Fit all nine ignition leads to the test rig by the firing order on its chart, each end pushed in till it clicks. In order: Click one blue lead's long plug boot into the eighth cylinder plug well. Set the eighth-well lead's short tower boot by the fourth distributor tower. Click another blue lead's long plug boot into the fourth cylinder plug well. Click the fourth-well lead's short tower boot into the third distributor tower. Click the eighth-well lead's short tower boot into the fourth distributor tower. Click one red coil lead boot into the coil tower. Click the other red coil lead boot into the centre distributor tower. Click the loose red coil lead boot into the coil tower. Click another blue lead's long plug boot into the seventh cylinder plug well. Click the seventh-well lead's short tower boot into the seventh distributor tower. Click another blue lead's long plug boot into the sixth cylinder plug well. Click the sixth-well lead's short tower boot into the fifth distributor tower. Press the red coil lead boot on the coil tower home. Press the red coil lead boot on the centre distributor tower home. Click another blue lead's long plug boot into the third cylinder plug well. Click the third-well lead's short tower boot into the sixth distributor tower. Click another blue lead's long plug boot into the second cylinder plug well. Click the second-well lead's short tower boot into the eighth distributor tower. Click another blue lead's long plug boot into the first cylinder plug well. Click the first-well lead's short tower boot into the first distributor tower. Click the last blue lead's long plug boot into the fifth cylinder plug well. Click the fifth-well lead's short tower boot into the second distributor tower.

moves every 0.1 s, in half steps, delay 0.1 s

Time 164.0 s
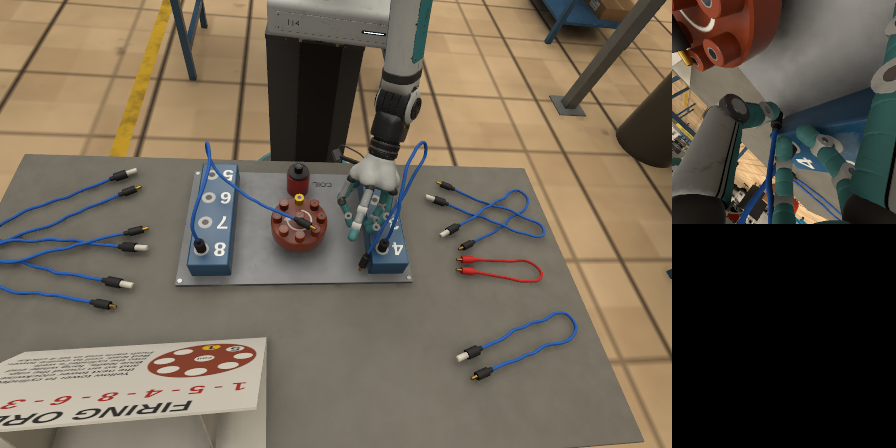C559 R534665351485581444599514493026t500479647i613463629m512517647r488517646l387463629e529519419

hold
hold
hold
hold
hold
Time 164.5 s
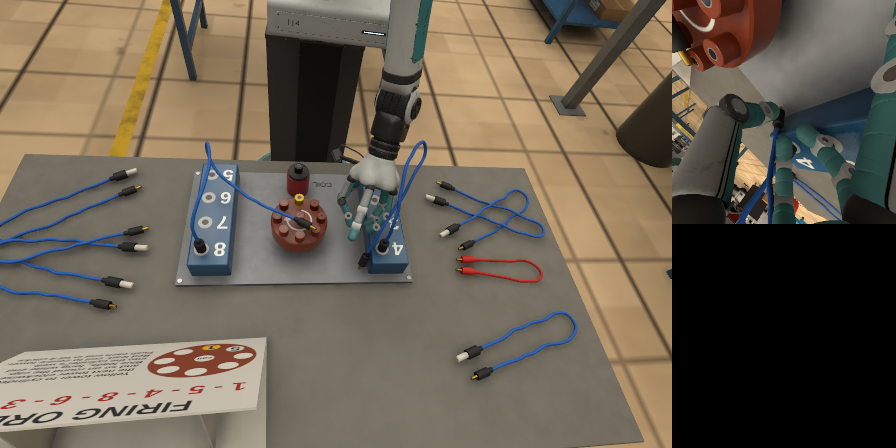C559 R534665351485581444599514493026t500479647i613463629m512517647r488517646l387463629e529519419

hold
R494486510496516500500
R490474516492532497500
R486464522492546497500
R480458523494554496500
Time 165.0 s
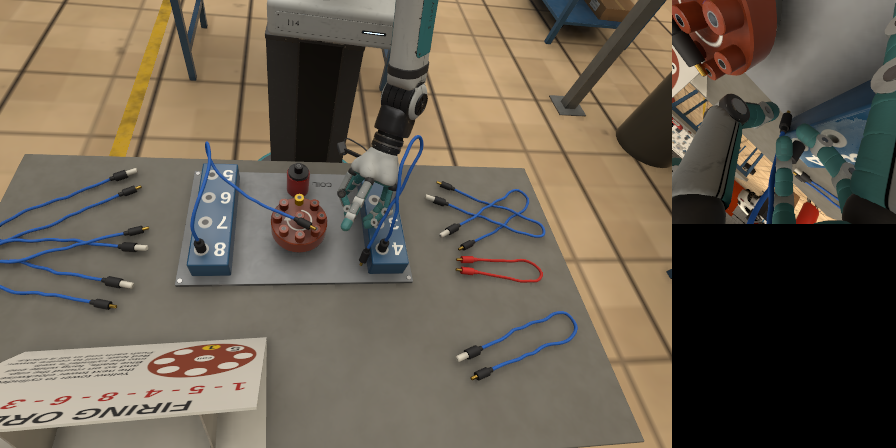C559 R532661354474579445595511471026t500479647i613463629m512517647r488517646l387463629e531516423

R477454520496560493500
R472450520499564489500
R469448519505566487500
R469446515509564482500
R470444510512562474500
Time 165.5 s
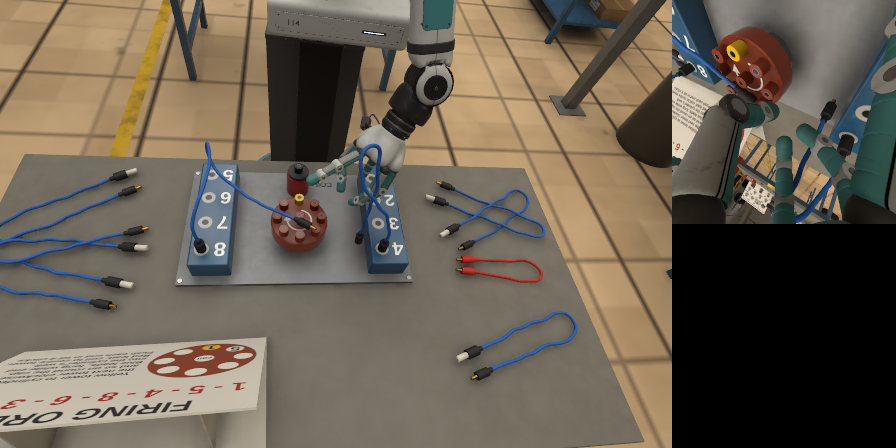C559 R525649359457583464568504427026t500479647i613463629m512517647r488517646l387463629e529511429

R470442506512558470500
R471440501513554463500
R476442496513548458500
R479450494510536462500
R484460495507526470500
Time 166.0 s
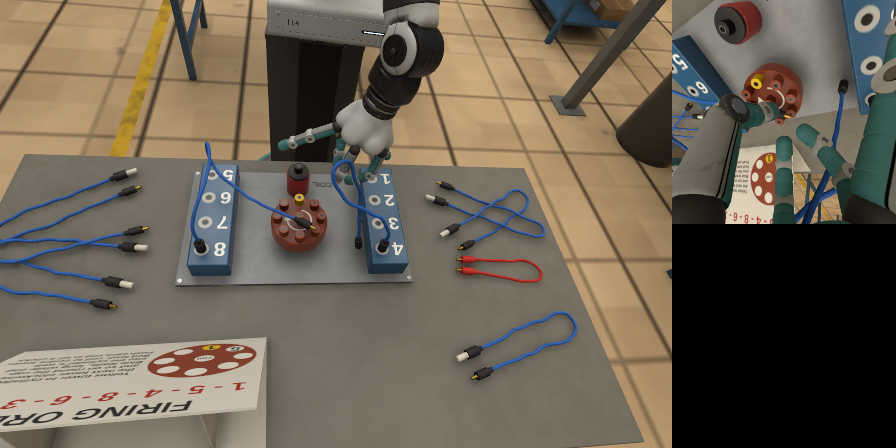C559 R519633361479598494522499403026t500479647i613463629m512517647r488517646l387463629e514503437

R490476498505514482500
hold
hold
hold
hold
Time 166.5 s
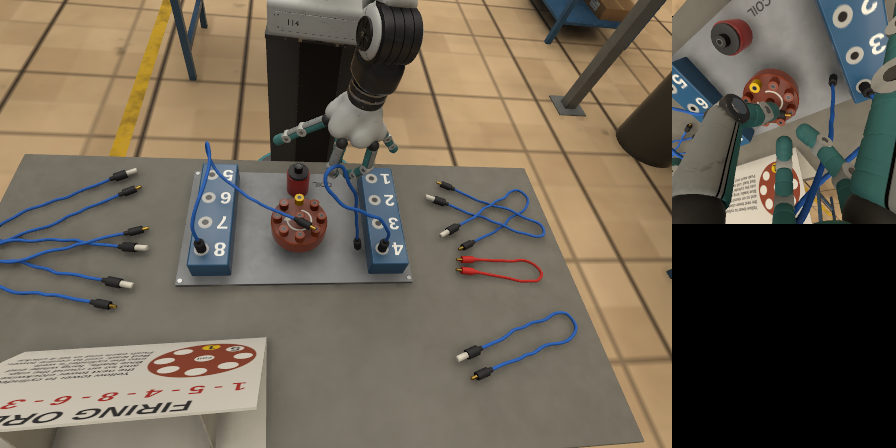C559 R518631360486599498516500401026t500479647i613463629m512517647r488517646l387463629e511502438

hold
hold
R497500504
hold
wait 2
R501504520491476500500
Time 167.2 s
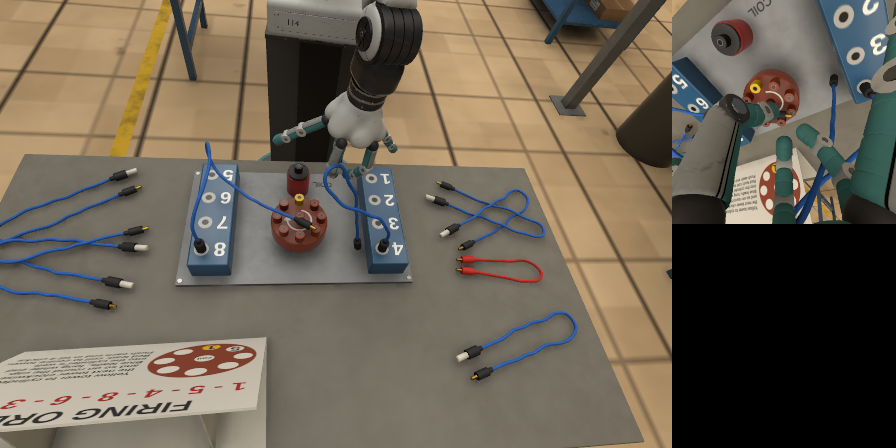C559 R518631360486599498516500401026t500479647i613463629m512517647r488517646l387463629e511502438

R502512537482450500500
R505514542479440499500
R504514536480442501500
R503518530481444503500
R504520527480444501500
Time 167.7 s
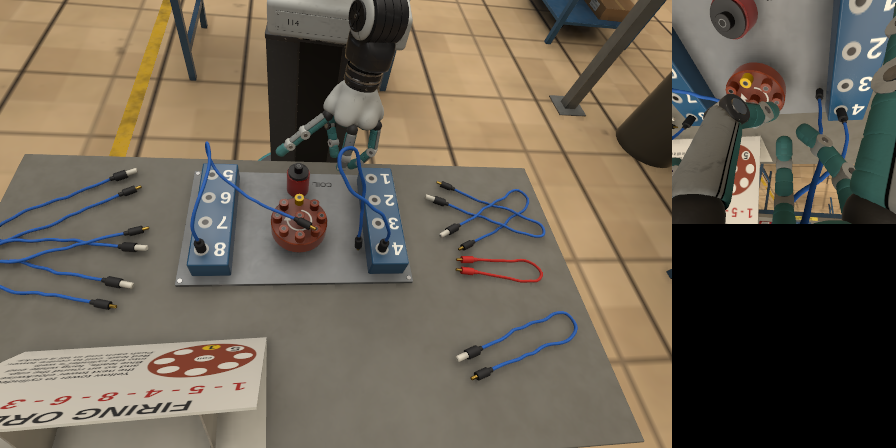C559 R520635369493596475563485424026t500479647i613463629m512517647r488517646l387463629e510497449

R504520522480446501500
R505520520481450503500
R507524514481450503500
R507526510480452501500
R507526505480454501500
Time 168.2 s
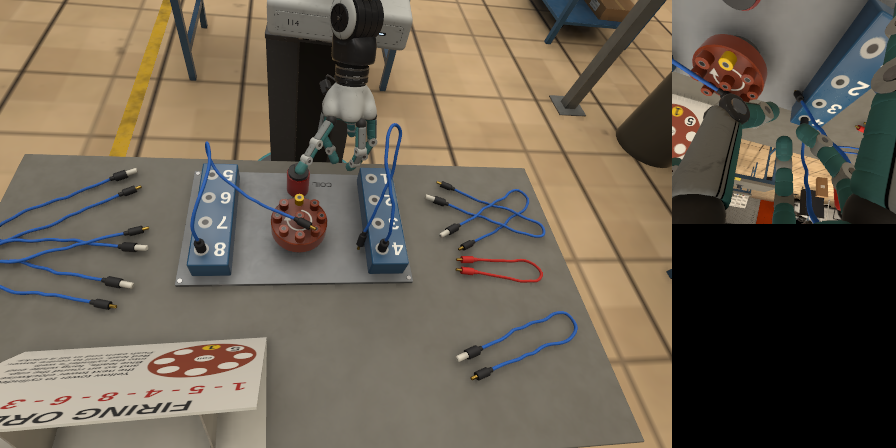C559 R523642372509590458591476467026t500479647i613463629m512517647r488517646l387463629e508497449

R508528503481456503500
R508530498480458501500
R508530494478458500500
R508532489478460500500
R510532484479466499500
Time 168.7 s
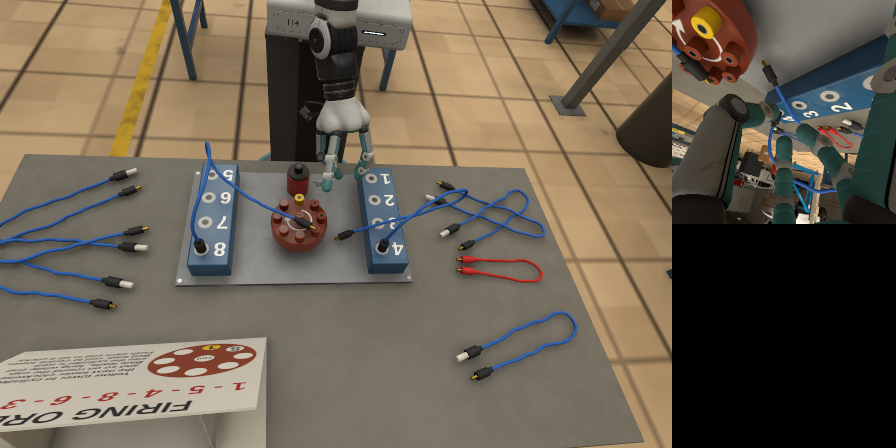C559 R526650371527581448596475511026t500479647i613463629m512517647r488517646l387463629e507503435

R507526474486480498500
R505520464
R506518462
R507516459500500500500
R506516457
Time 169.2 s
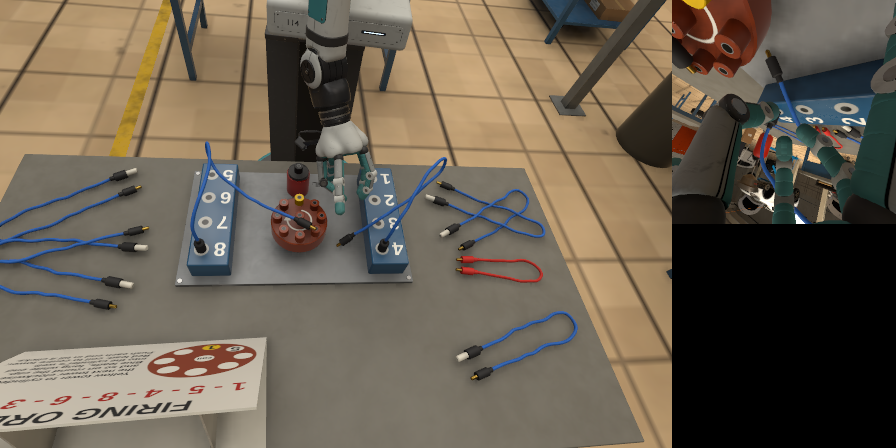C559 R529657360532578446595476521026t500479647i613463629m512517647r488517646l387463629e506510423

R504516458
R505516460
R505514464
R501508479
hold
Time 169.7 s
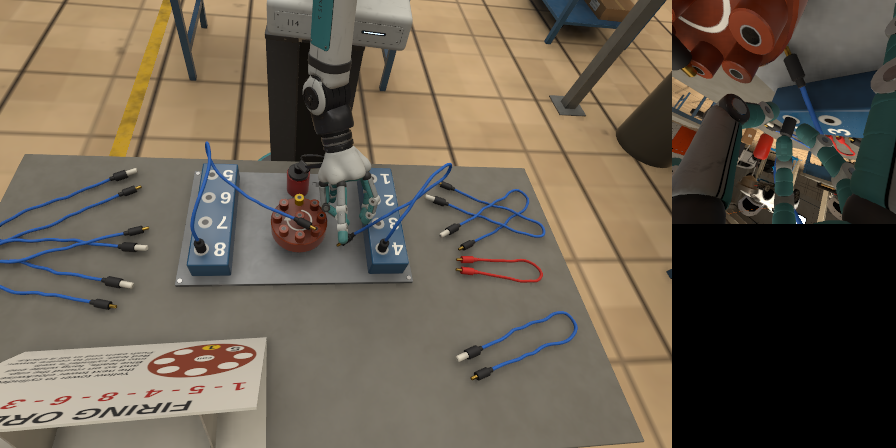C559 R530661350532578446595476521026t500479647i613463629m512517647r488517646l387463629e507516417

R498496501
hold
hold
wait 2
R500496500
hold
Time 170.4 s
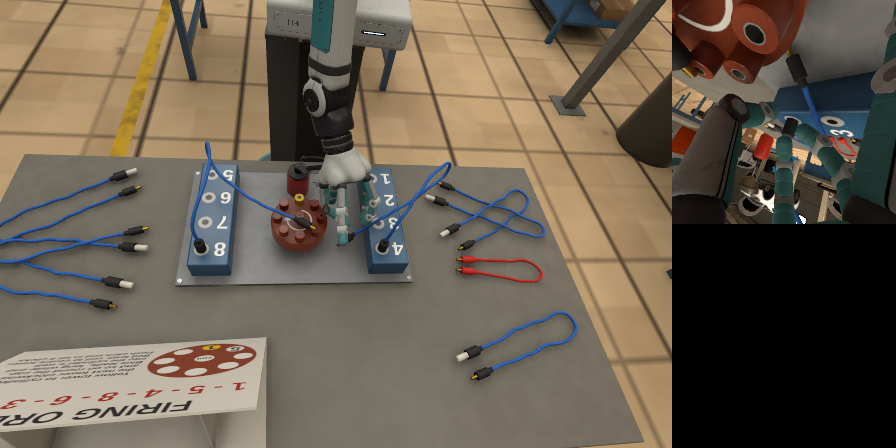C559 R530661350532578446595476521026t500479647i613463629m512517647r488517646l387463629e508516417

hold
hold
R497492512506506504500
R495484522513512509500
R496476529518518514500
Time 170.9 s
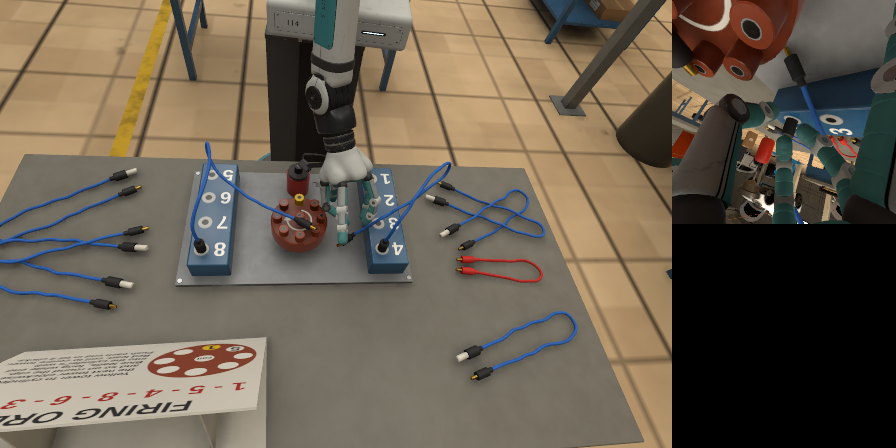C559 R530659352527581448596478516026t500479647i613463629m512517647r488517646l387463629e509513420

R498474532520520514500
R499470534521524512500
R496468533525528510500
R499466534527530509500
R501464533529530508500
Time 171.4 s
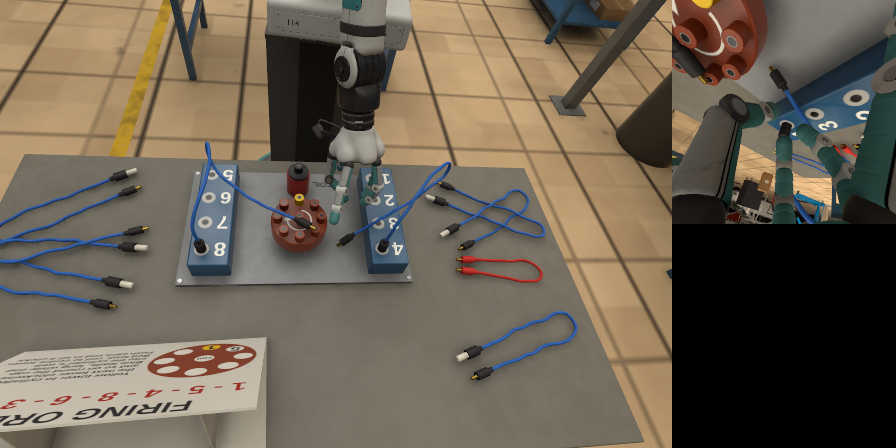C559 R529652361507593463599488488026t500479647i613463629m512517647r488517646l387463629e513505433

R502464530531532505500
R502464528531532500500
R505466524529532499500
R506468522528530498500
R504472518525526497500
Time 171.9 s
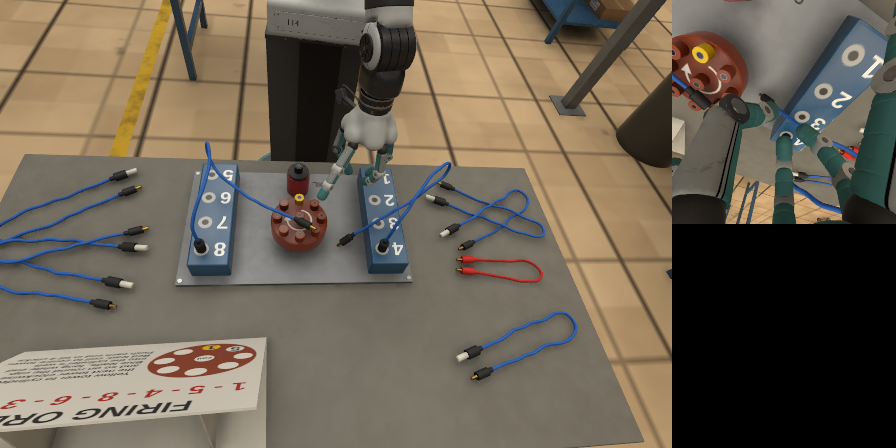C559 R531643369499599489591497458026t500479647i613463629m512517647r488517646l387463629e514502439

R503476514521520497500
R500484509513512498500
hold
R498498501502500499500
R498500501
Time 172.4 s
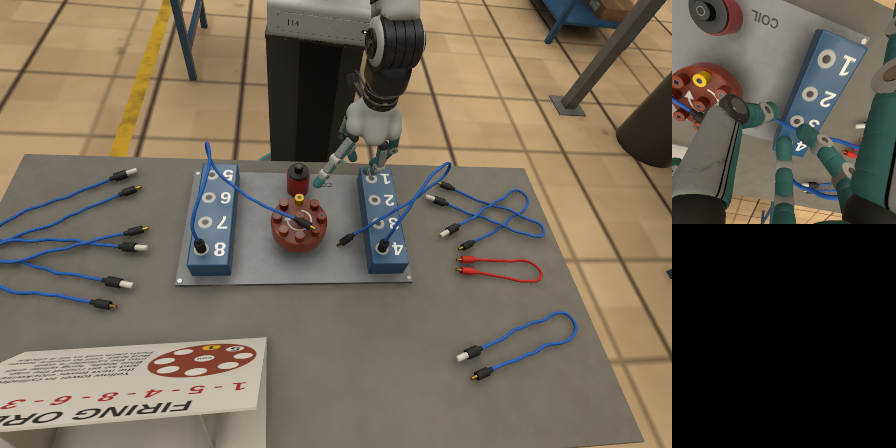C559 R531639371500600500586500449026t500479647i613463629m512517647r488517646l387463629e513502438

hold
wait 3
R496500502
hold
R497498504
R497498504
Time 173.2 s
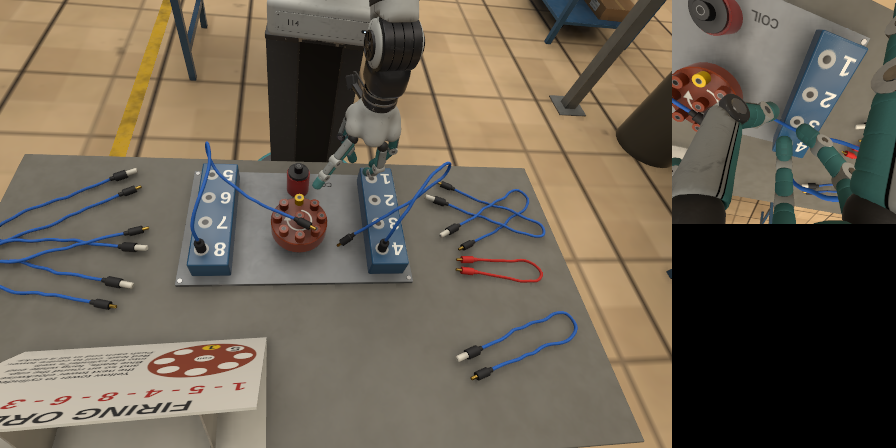C559 R531640371500600500586500449026t500479647i613463629m512517647r488517646l387463629e513502438

hold
R496502497498506501500
R497506490496514502500
R497510484494522505500
R497514479492526506500
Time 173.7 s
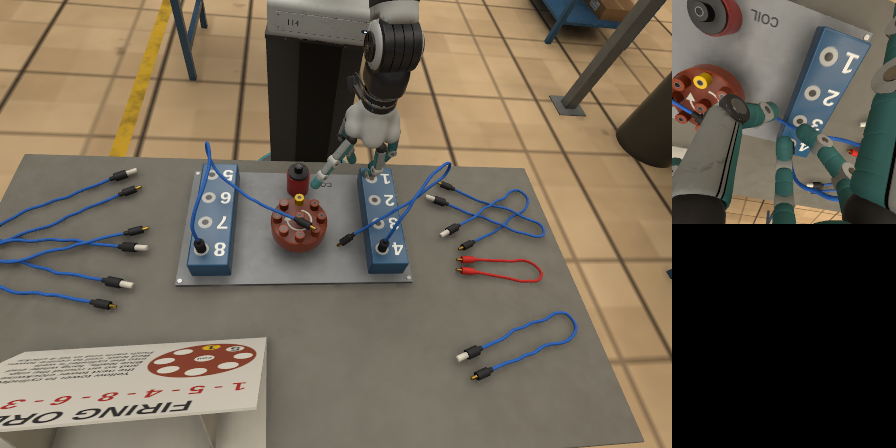C559 R531641370499600498582500443026t500479647i613463629m512517647r488517646l387463629e514503436

R502518477492530506500
R504522476492532506500
R506526475489534505500
R510530475488534503500
R514532478488532503500
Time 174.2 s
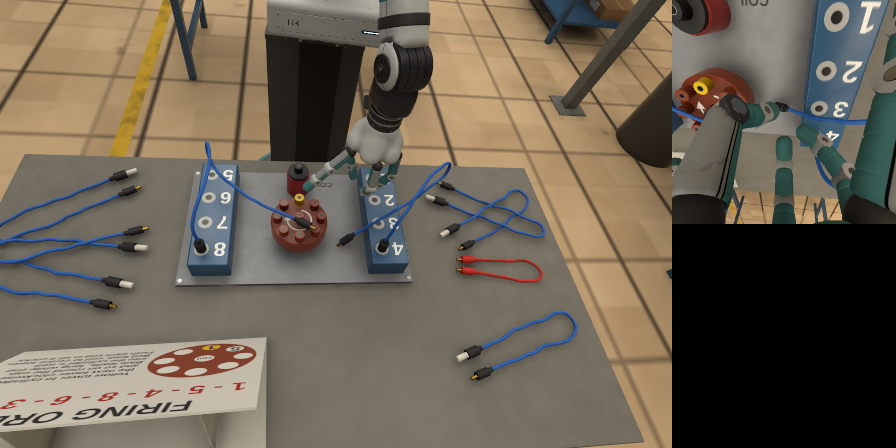C559 R532647362491599492561499421026t500479647i613463629m512517647r488517646l387463629e518508429

R516534479487532502500
R519534480488530499500
R520532481490526498500
R518530487491524500500
R517526489491520500500
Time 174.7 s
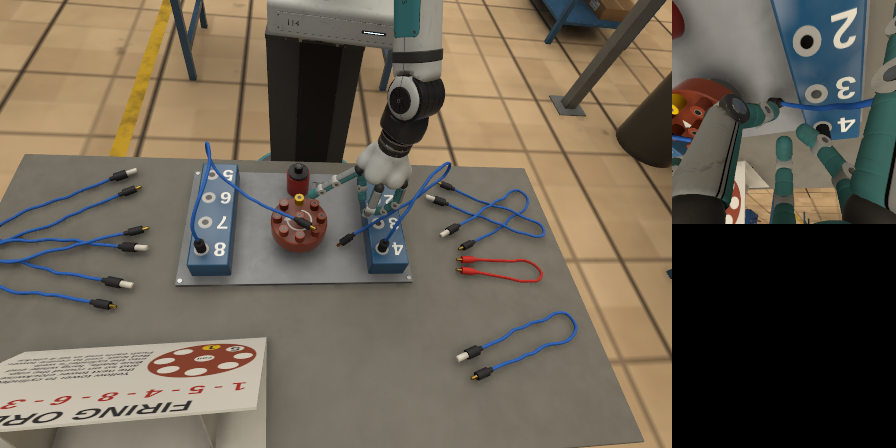C559 R537657356487598486536491407026t500479647i613463629m512517647r488517646l387463629e524515422

R513518491495512498500
hold
R499500503499502498500
hold
hold
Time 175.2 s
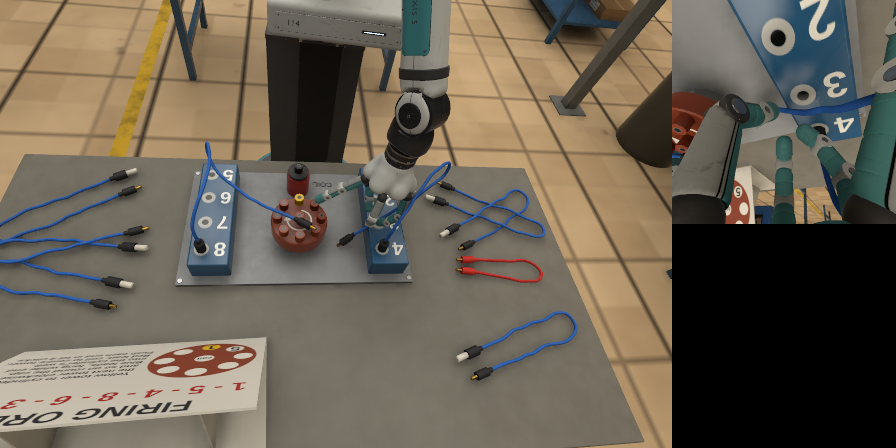C559 R540661354486598484528488405026t500479647i613463629m512517647r488517646l387463629e526516420

R498498501
R502500499500504504500
R510506497499516512500
R518512496499524516500
R520512495498526519500
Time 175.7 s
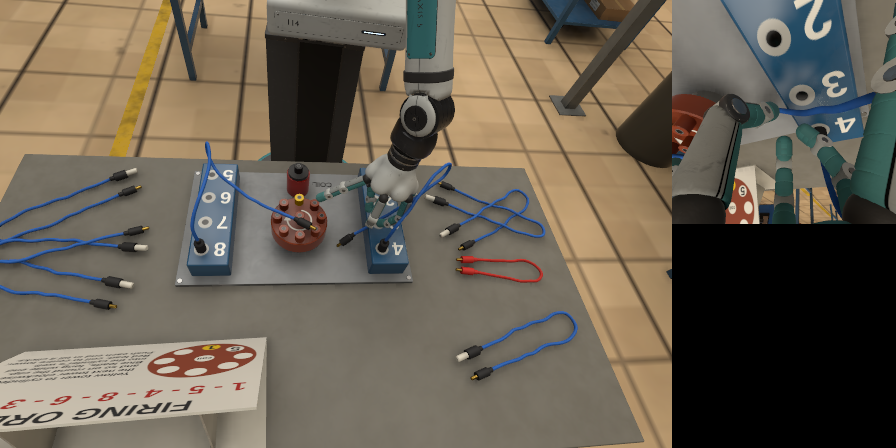C559 R541661354482597484524489403026t500479647i613463629m512517647r488517646l387463629e528518419

R514514497499520516500
R506518499499510507500
R500514500501504502500
R497506504
hold
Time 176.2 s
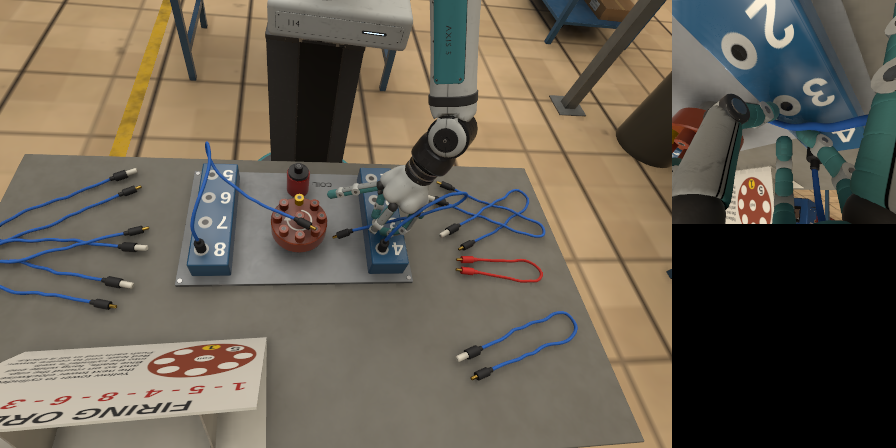C559 R544666353469594488510490401026t500479647i613463629m512517647r488517646l387463629e535525415

hold
hold
hold
hold
R500496500
hold
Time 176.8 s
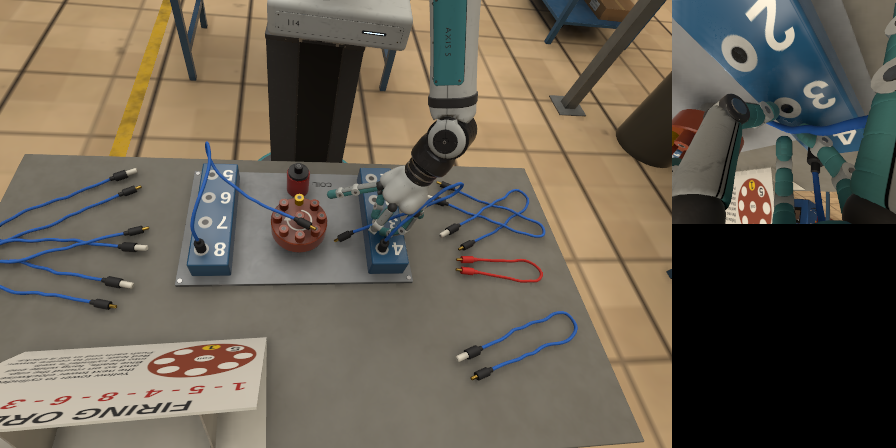C559 R544666353469594488510491401026t500479647i613463629m512517647r488517646l387463629e535525415

hold
hold
R498496501t500504500m497496500r501498501
Rt500505500m497495500r502497501
R498496501t500505500m496495500r503496500
Rt500505500m496495500r504495500
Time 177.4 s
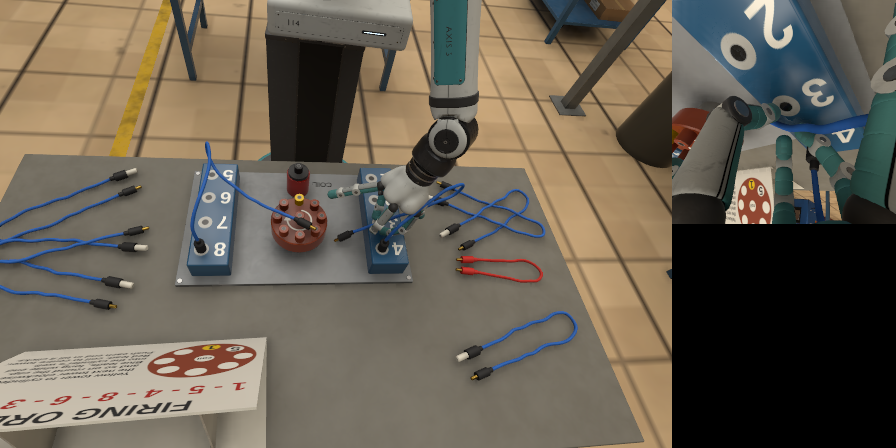C559 R544666353469594488510491401020t500483647i613463629m510514647r489516647l387463629e535525415

Rt500505500m496495500r503495500
Rt500505500m496495499r503495500
Rt500505500m496494499r504495499
R499496503t500506499m495494501r504495499
R501490502t500506499m495494501r505494500
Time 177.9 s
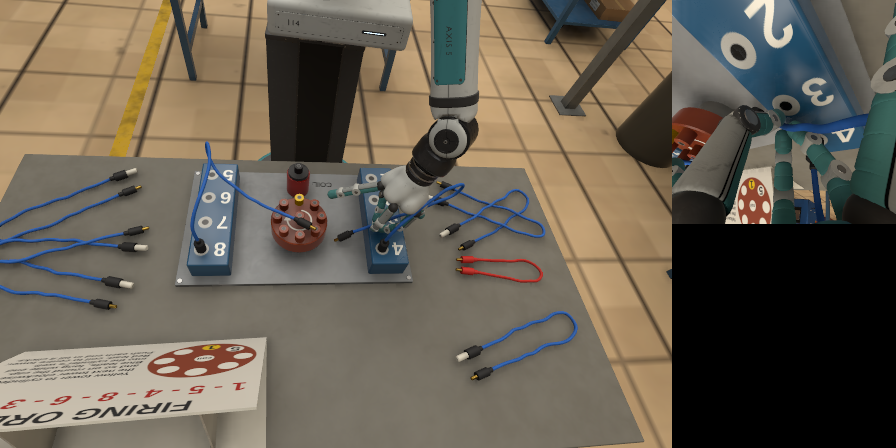C559 R544666353469594488510491401006t500489648i613463629m506508648r493509647l387463629e535525415

R504484503t500508499m494492499r505494502
R506476504t500503498m496495498r506493500
R509470505m497496497
R509466505t500512494i499500501m494493496r505496497l501501501
R507468505t500517493i496501504m492491495r506495496l504502504
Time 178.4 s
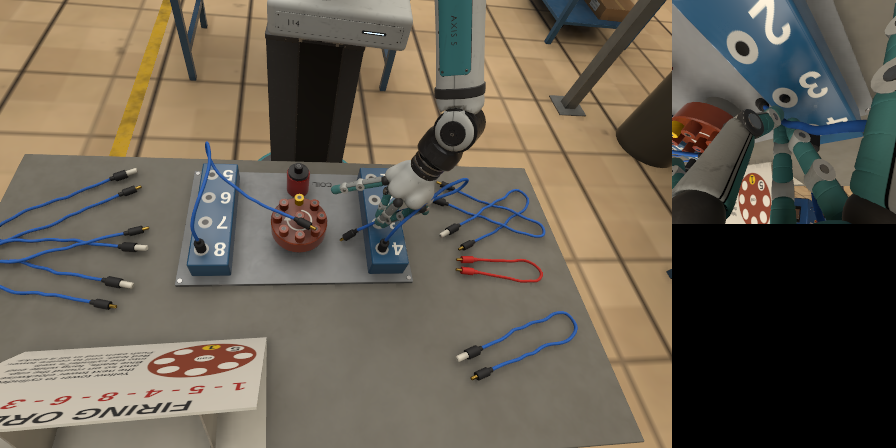C559 R546660353469594488510491401002t500485650i613463629m506505650r495502649l387463629e534522419

R504480505t500519491i494502505m490490494r508493495l506502505
Rt500518491i494502506r509492494l506502505
Ri494502505l506502505
Ri494502505l506502505
Ri494502505l506502504
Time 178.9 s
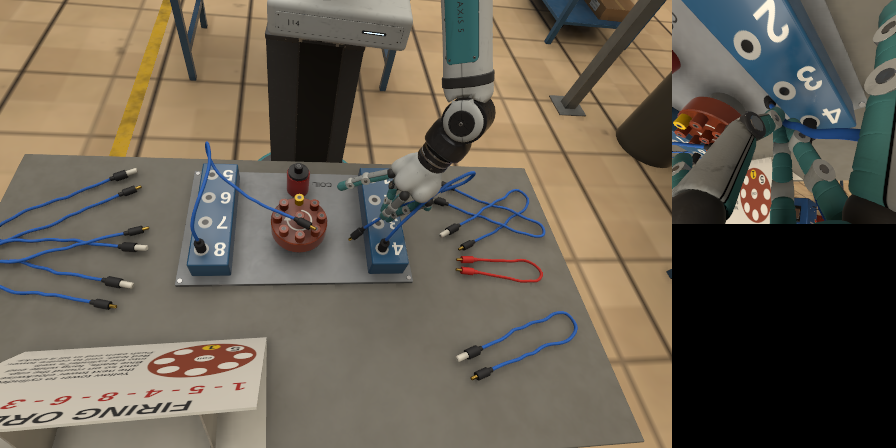C559 R547657353469594488510491401002t500488650i605466636m505506651r495503650l395466636e534520420

Ri495502504l506502504
Ri497501502l506502504
R496494502l507502504
R494474501507502496500
R491454500514506493500
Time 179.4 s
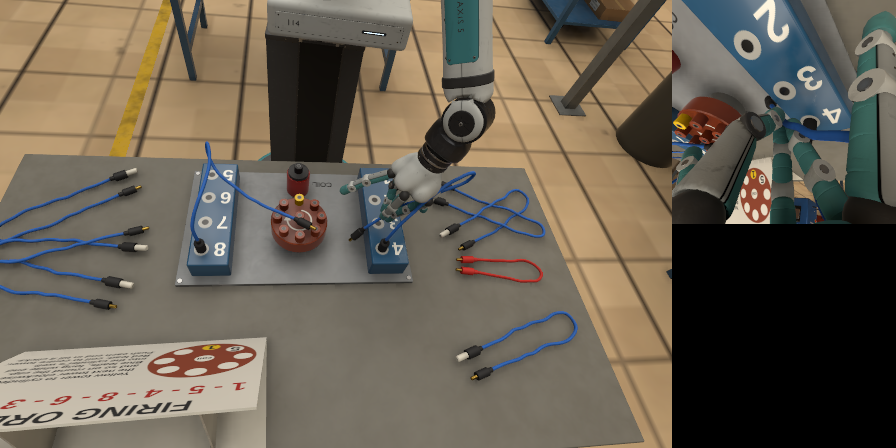C559 R547656354469595489510492401002t500488650i597468642m505506651r495503650l405469642e533520420

R488442497517508489500l504501502
R482438500517506485500l504501502
R473438500519506480500
R463440498518506478500
R452444497517504476500
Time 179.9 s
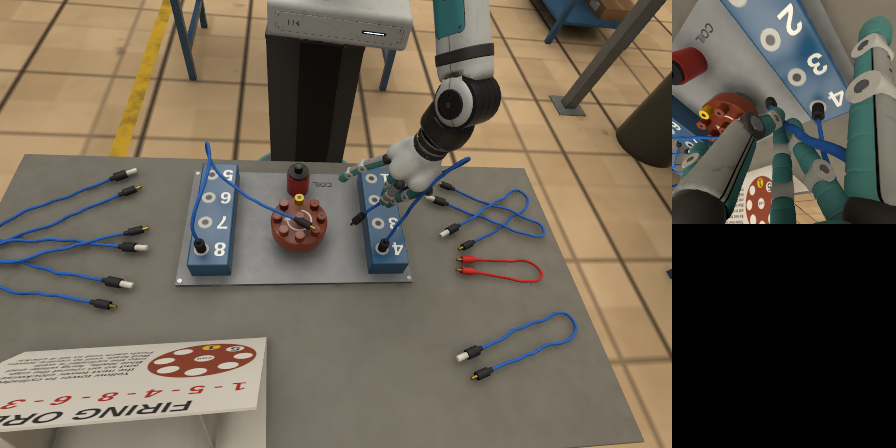C559 R542641353483598507504507400002t500488650i597469642m505506651r495503650l410470645e523513423

R445448496514502473500
R440452496509502469500
R439458499506502466500
R439468499502502468500
R441478498498500470500
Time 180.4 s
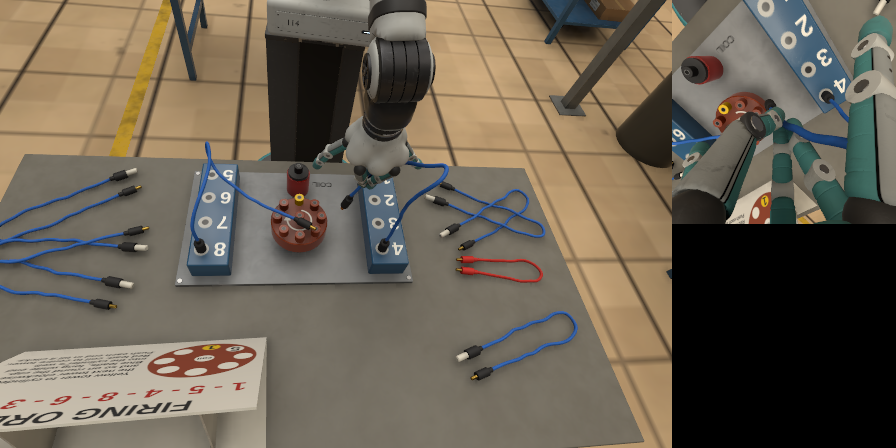C559 R528628352511598516505516401002t500488650i597469642m505506651r495503650l410471645e509509426

R444488499495500471500
R446496500491500473500
R446500500490500476500
R452502501489500478500
R470502502494500487500
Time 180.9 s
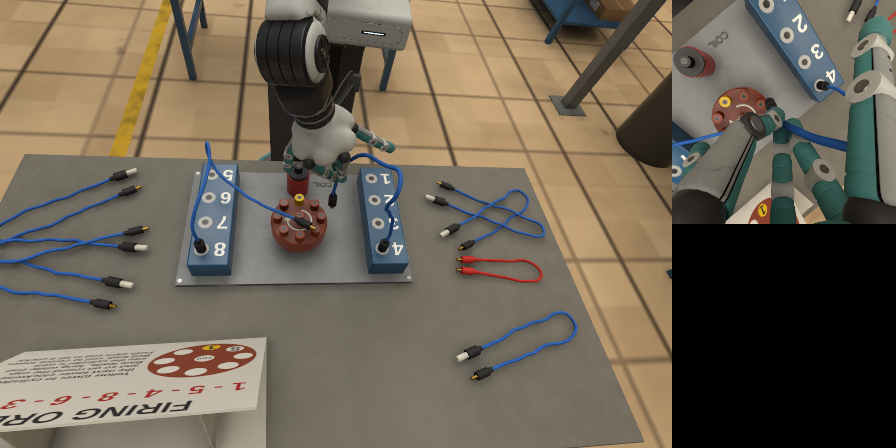C559 R514626351536593510508507401002t500488650i597469642m505506651r495503650l410471645e498508427

hold
hold
hold
hold
hold
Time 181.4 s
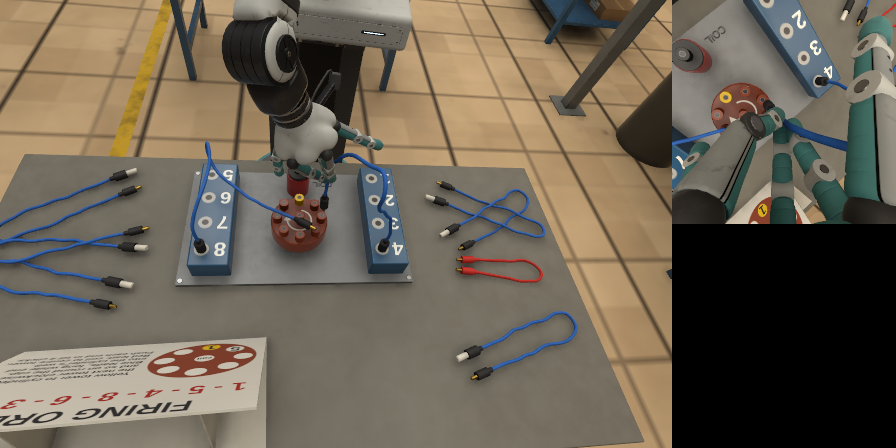C559 R512627351539592508509506401002t500488650i597469642m505506651r495503650l410471645e497508427

R497506504499500498500
R495516504
R495522504
R495520504
R498510505
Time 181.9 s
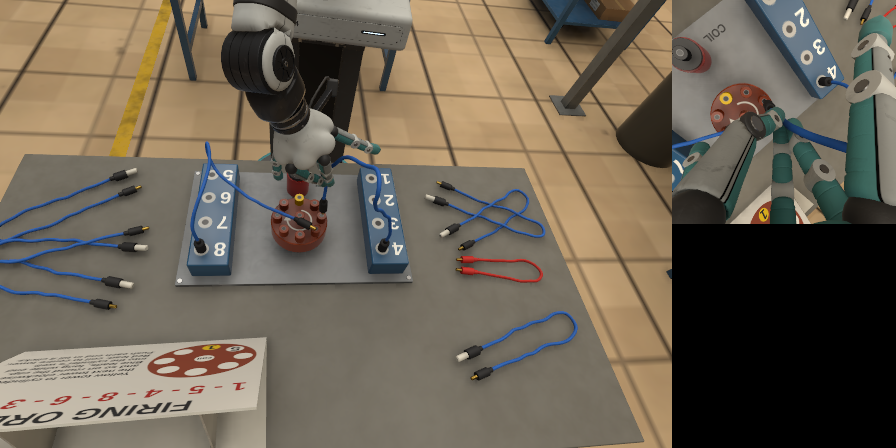C559 R511630351540591508509505401002t500488650i597469642m505506651r495503650l410471645e497509425

R497502504
hold
hold
hold
R500502504
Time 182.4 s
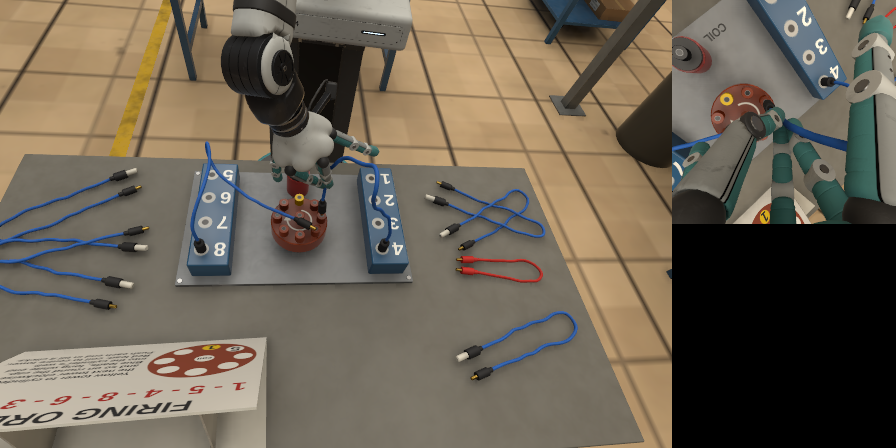C559 R511632352540591508509505401002t500488650i597469642m505506651r495503650l410471645e496509425

R500506504
R499506503
R499506503
R499506503
R499506503
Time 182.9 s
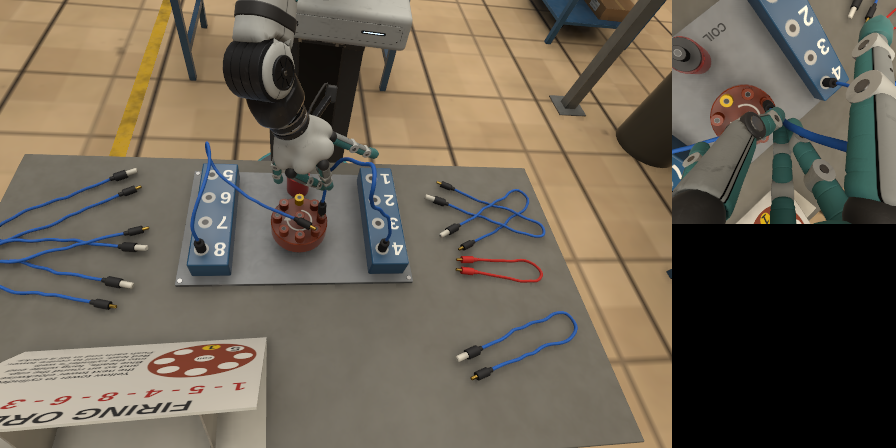C559 R511634352540591508509505401002t500488650i597469642m505506651r495503650l410471645e496510424

R498508501
R498508501
hold
hold
hold
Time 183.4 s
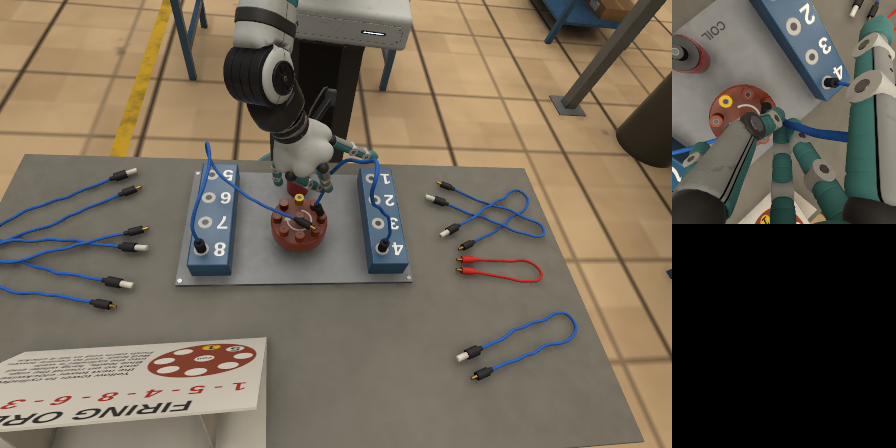C559 R511635352540591508509505401002t500488650i597468642m505506651r495503650l410471645e496511423

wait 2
Rt500516492i504499497m491489494r508493495l499500499
Rt500510494m497497498r504499497l490497494
Rt500503496i510497492m501503498r500504497l483495489
Rt500500497i516495487m503505498r499506497l483495489
Rt500499497m504506497r498506497l488496491
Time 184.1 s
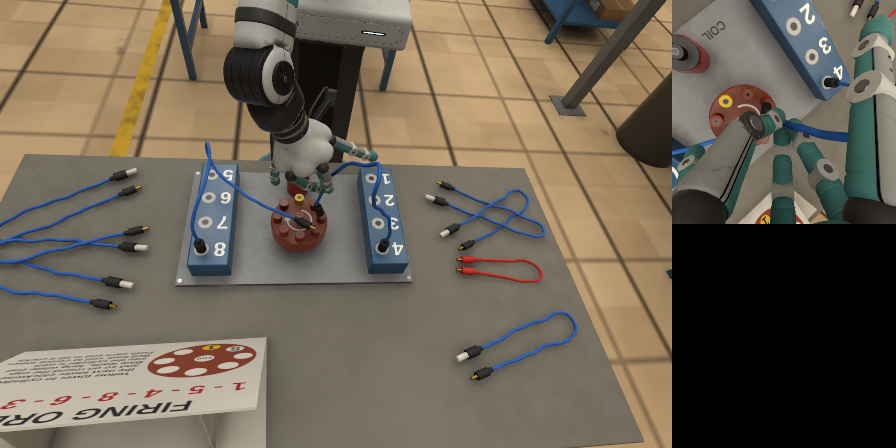C559 R511635352540591508509505401004t500489648i600468640m506509651r494506649l399467638e496511423

Rm502502494r499505497l492497493
Rm500500494r499502499l495498495
hold
R499504503499500503500m499499500r500499501
R501516502496500506500t500500501m499499503l499500500
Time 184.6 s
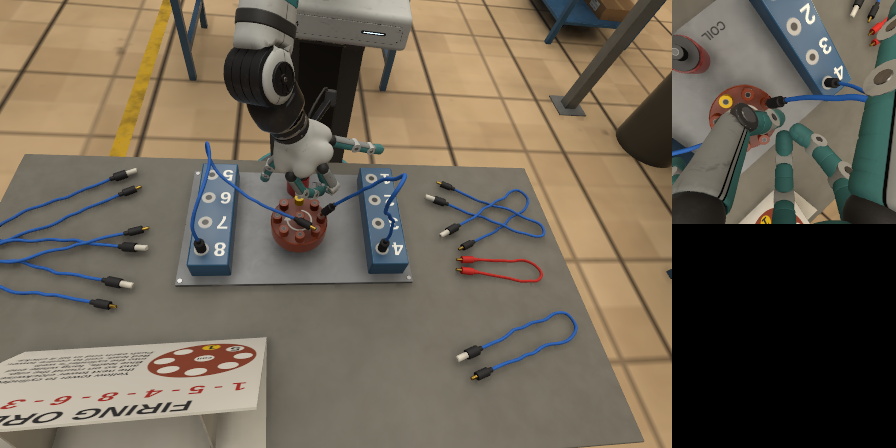C559 R511635352540591508509505401010t500488646i611464631m508511644r492511646l388463629e496511423

R504524503495500509500
R504526503495500509500i502499498
R504526503495502509500
R501526502495502509500
R501524502496500511500
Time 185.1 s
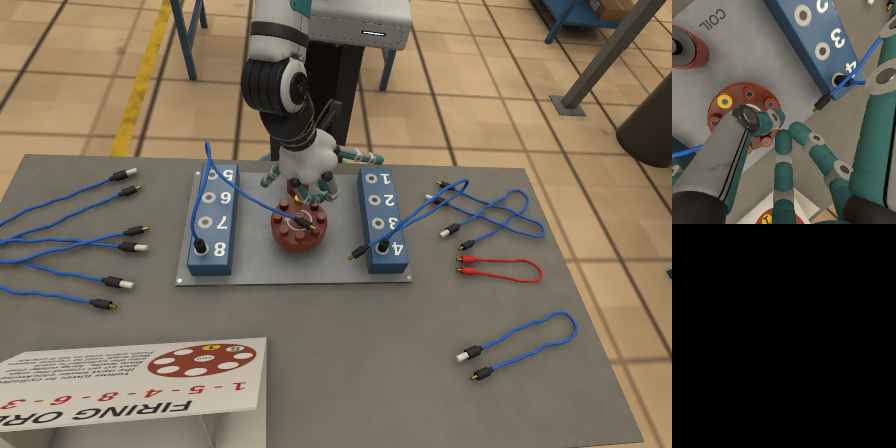C559 R512643352532595504508502400009t500488647i613463629m507510647r492510647l387463629e498512421

R504524503496500511500
R504520503495500507500
hold
hold
hold
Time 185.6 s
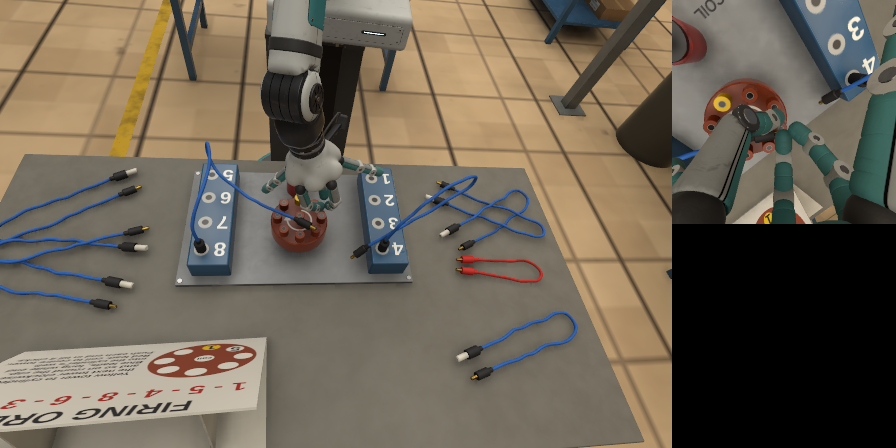C559 R513648352526596501508499400009t500488647i613463629m507510647r492510647l387463629e500513420

hold
hold
hold
hold
Rt500496501i498501501m502503501r498503501l501500501
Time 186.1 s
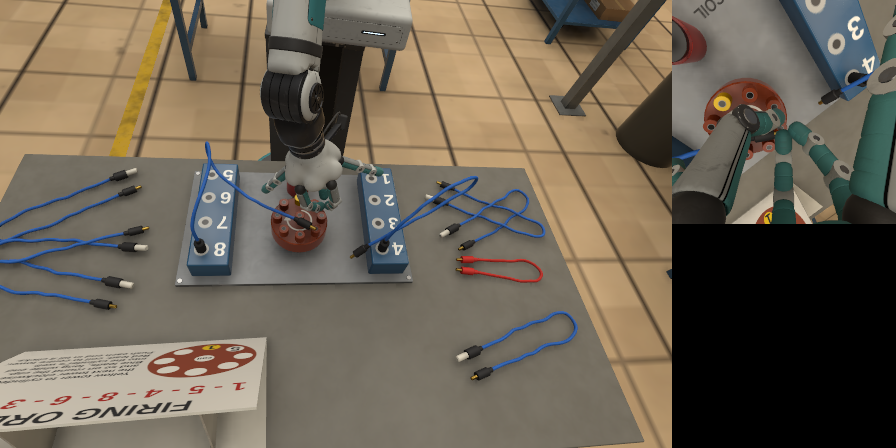C559 R513648352526596501508499400009t500488647i613463629m507510647r492510647l387463629e500513421

Rt500478506i492503506m513518506r487518506l508502506
Rt500451507i483505512m529540507r471541507l517505512
Rt500440501i479507512m539553500r462554500l523507514
Rt500448494i483505508m533546494r467546494l519506511
Rt500467492
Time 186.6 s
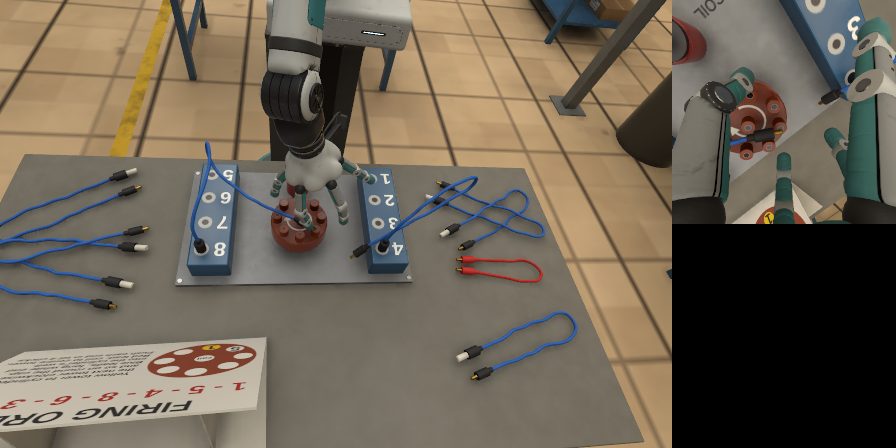C559 R513648352526596501508499400134t500425651i589471646m544561652r456561652l409470644e500513421

Ri497501501
Rl502501501
hold
Rt500501500
R499496507496496502500t500508500i497501500m498497499r502498500l504501500
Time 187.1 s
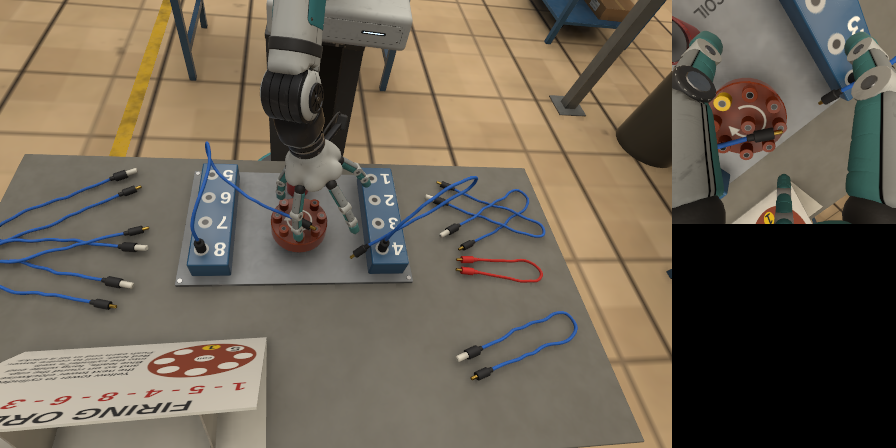C559 R513648352526596501508499400158t500409646i586472647m552573647r447572647l414472646e500513421

R503494516488488503500t500511500i493502500m496494500r504495500l507502500
R509490522482482504500t500511500i491503500m495493500r505493500l509503500
R511488526478476506500t500509500i490503500m495492500r506492500l510503500
R511488526476472510500t500506500i490503500m494492500r506492500l510503500
R512488525473470513500t500505500i490503500m494492500r506491500l510503500
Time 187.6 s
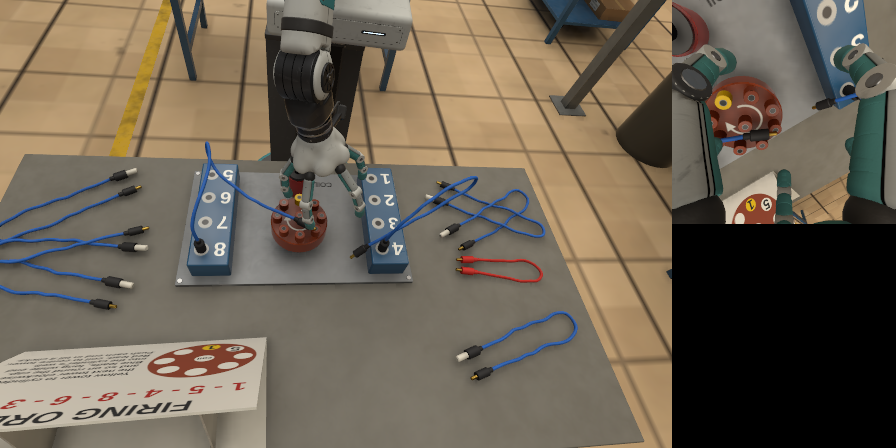C559 R515646357522597490526484405136t500425647i572476647m545562647r455562647l428476647e502506429

R517490525471468514500t500504500i490503500m494492500r506492500l510504500
R519492524470464517500t500505500i490504500m494492500r506492500l510504500
R520492523470460521500t500506500i490504500m494492500r506491500l511504500
R521494521471458523500t500507500i490504500m494492500r506491500l511503500
R520496517475464521500t500508500i489503500m494491500r506491500l511503500
